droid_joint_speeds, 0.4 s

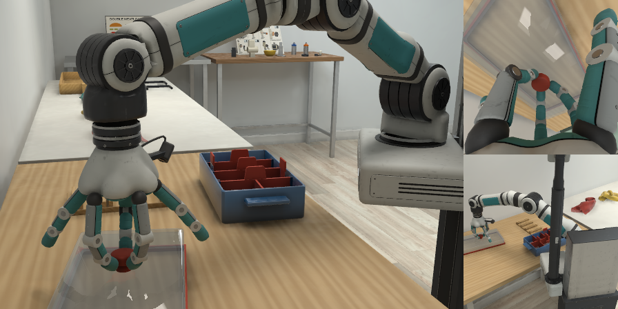R joints -54 53 54 0 73 -53, 477 570 947, 0 0 -100, -29 96 0, 28, tips 0 -20 147, 106 -34 135, 13 18 146, -13 19 147, -105 -34 136. Torso joints 632. Base. Camera 196 1197 1262, 20 -94 -26, -98 -21 0

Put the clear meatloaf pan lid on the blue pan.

[0.05, -0.37, 0.33, 0.00, 0.04, -0.06, 0.91, 0.000, 0.000, 0.000, -0.014, 0.005, 0.010, 0.000, -0.003, -0.003, 0.000, 0.000, 0.000, 0.021, 0.006, 0.012, 0.000, 0.000, 0.000, 0.000]
